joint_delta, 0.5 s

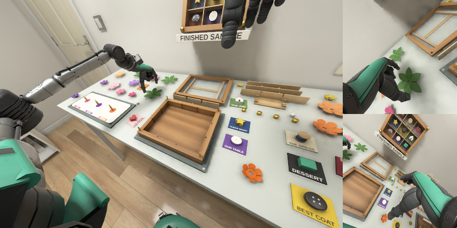R joints 151 13 -83 95 -81 98 -98, 425 72 1129, 0 0 -100, 100 0 0, 96, tips 15 -12 123, 21 106 124, 4 106 125, -13 107 122, -28 104 102. L joints 108 82 -85 93 86 -59 7, 588 448 876, 0 0 -100, -100 9 0, 54, tips 15 1 124, 16 -92 125, 6 -44 75, -10 -40 66, -21 -39 59. Torso joints 129. Base. Head 31 30. Camera 201 47 1165, 57 45 -69, 50 -86 -15

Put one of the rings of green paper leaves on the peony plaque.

L487503495502497519501497t500497500i499500500m500500500r500500500l499500501 B500500500
